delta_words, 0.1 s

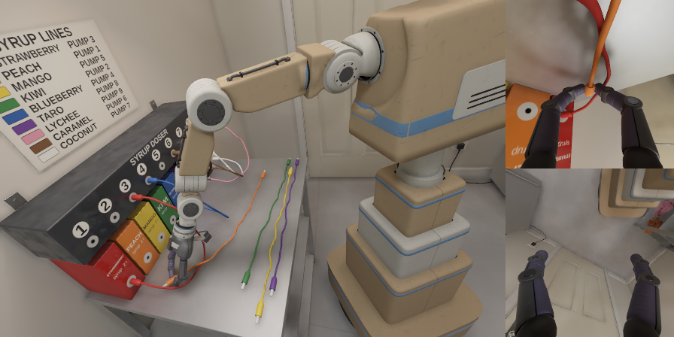R 696 323 954, 0 100 0, -97 0 -25, 126, tips 0 -74 146, 0 74 147. L -362 581 360, -45 82 -36, 61 -1 -79, 10, tips 0 14 146, 0 -13 147. Base. Camera 609, -13 57 81, 98 22 0

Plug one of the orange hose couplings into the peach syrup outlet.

R right 0 tipaway 0 L up 9 away 10 tipnear 2 cw 5 close 10t500485493i500522489 B500500500
